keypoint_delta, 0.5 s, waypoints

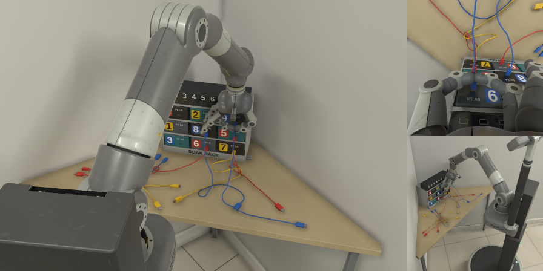R 103 778 1110, 2 99 15, -98 -1 18, 0, tips 0 -12 159, 30 107 170, 0 7 161, -30 108 169. Base. Camera 955, 0 59 81, 100 1 0

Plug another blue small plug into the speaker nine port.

R500489506500499508499499506t500516489i500498501m500476483r500498501 B500500500
